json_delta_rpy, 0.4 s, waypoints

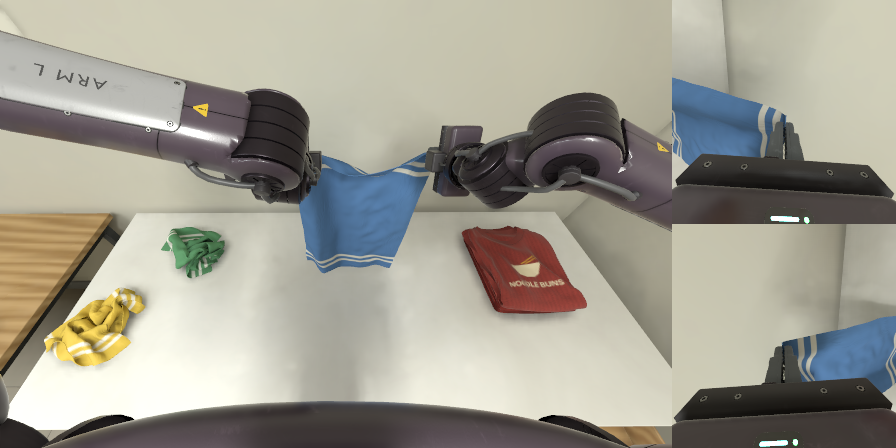R 565 -200 1344, 88 1 -47, -47 -1 -88, 2. L 564 69 1344, 88 0 -47, 47 0 88, 2. Base. Head 0 51. Camera 133 -1 1649, 63 0 -78, 0 -100 0

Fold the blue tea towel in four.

{"right": {"position": {"x": 0.1, "y": -0.3, "z": 0.0}, "rotation": {"roll": 0.1, "pitch": -0.1, "yaw": 0.0}, "grip": 0.00}, "left": {"position": {"x": 0.2, "y": -0.4, "z": 0.1}, "rotation": {"roll": 0.0, "pitch": -0.1, "yaw": 0.0}, "grip": 0.00}, "base": {"forward": 0.0, "left": 0.2, "turn_left": 0.0}, "head": {"pan": 0.0, "tilt": 1.2}}
